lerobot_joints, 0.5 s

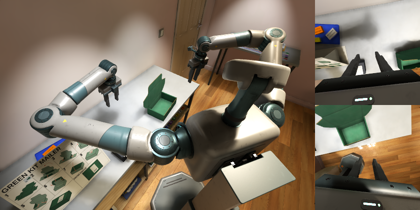R joints 121 36 -111 113 -71 77 -124, 550 -159 1219, 7 2 -100, 26 -97 0, 40. L joints 98 65 -88 116 -91 96 -94, 546 398 1166, 12 8 -99, 58 -81 0, 60. Torso joints 836. Base. Camera -160 361 1845, 64 -24 -73, -32 -95 4
{"right_j1.pos": 121.2, "right_j2.pos": 36.5, "right_j3.pos": -111.3, "right_j4.pos": 113.1, "right_j5.pos": -71.1, "right_j6.pos": 76.9, "right_j7.pos": -124.3, "right_grip.pos": 31, "left_j1.pos": 97.5, "left_j2.pos": 65.0, "left_j3.pos": -87.5, "left_j4.pos": 115.9, "left_j5.pos": -91.5, "left_j6.pos": 96.3, "left_j7.pos": -94.1, "left_grip.pos": 47, "t1.pos": 835.8, "forward.pos": 0.0, "left.pos": 0.0, "turn_left.pos": 0.0}

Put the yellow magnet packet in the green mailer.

{"right_j1.pos": 121.2, "right_j2.pos": 36.8, "right_j3.pos": -111.3, "right_j4.pos": 113.2, "right_j5.pos": -71.1, "right_j6.pos": 76.9, "right_j7.pos": -124.5, "right_grip.pos": 31, "left_j1.pos": 97.6, "left_j2.pos": 64.7, "left_j3.pos": -87.5, "left_j4.pos": 116.1, "left_j5.pos": -91.5, "left_j6.pos": 96.5, "left_j7.pos": -93.7, "left_grip.pos": 47, "t1.pos": 835.8, "forward.pos": -5.8, "left.pos": 64.5, "turn_left.pos": -4.8}
